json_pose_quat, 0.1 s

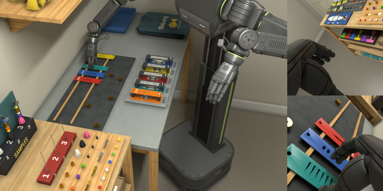R 426 -473 871, 1 2 -100, 78 63 2, 48, tips 13 8 105, 20 70 106, 6 69 105, -8 34 55, -18 33 50. L 381 389 1221, 0 0 -100, -99 -17 0, 81, tips 13 10 103, 18 -89 104, 3 -90 105, -11 -90 102, -24 -88 86. Base. Camera 1077 913 1963, -43 -60 -67, -80 60 -2
{"right": {"position": [0.426, -0.473, 0.871], "rotation": [0.001, 0.430, 0.903, 0.011], "gripper": 0.048, "thumb": [0.013, 0.008, 0.105], "index": [0.020, 0.070, 0.106], "middle": [0.006, 0.069, 0.105], "ring": [-0.008, 0.034, 0.055], "little": [-0.018, 0.033, 0.050]}, "left": {"position": [0.381, 0.389, 1.221], "rotation": [0.001, -0.765, 0.644, 0.002], "gripper": 0.081, "thumb": [0.013, 0.010, 0.103], "index": [0.018, -0.089, 0.104], "middle": [0.003, -0.090, 0.105], "ring": [-0.011, -0.090, 0.102], "little": [-0.024, -0.088, 0.086]}, "base": [0.000, 0.000, 0.000]}

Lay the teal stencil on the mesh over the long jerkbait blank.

{"right": {"position": [0.425, -0.474, 0.866], "rotation": [0.000, 0.430, 0.903, 0.011], "gripper": 0.049, "thumb": [0.013, 0.009, 0.105], "middle": [0.006, 0.070, 0.105], "little": [-0.018, 0.033, 0.049]}, "left": {"position": [0.381, 0.388, 1.221]}}
